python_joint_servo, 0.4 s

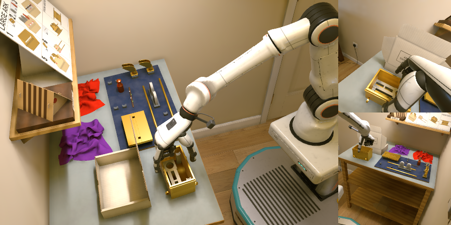R joints 19 11 115 41 29 -53, 641 -87 107, 4 25 -97, 99 -14 1, 79, tips 22 -2 176, 21 135 178, 8 62 105, -14 57 94, -30 55 85. Torso joints 459. Camera 885 507 1136, -25 -61 -76, -89 44 -6
arm.servo_j([0.338, 0.200, 2.011, 0.711, 0.510, -0.930])
arm.gripper.move(0.079)
arm.move_thumb(0.022, -0.002, 0.176)
arm.move_index(0.021, 0.135, 0.178)
arm.move_middle(0.008, 0.062, 0.105)
arm.move_ring(-0.014, 0.057, 0.094)
arm.move_little(-0.030, 0.055, 0.085)
torso.move(0.459)

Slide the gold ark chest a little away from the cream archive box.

arm.servo_j([0.338, 0.242, 2.032, 0.828, 0.464, -1.034])
arm.move_thumb(0.022, -0.003, 0.177)
arm.move_middle(0.008, 0.062, 0.106)
arm.move_ring(-0.014, 0.057, 0.093)
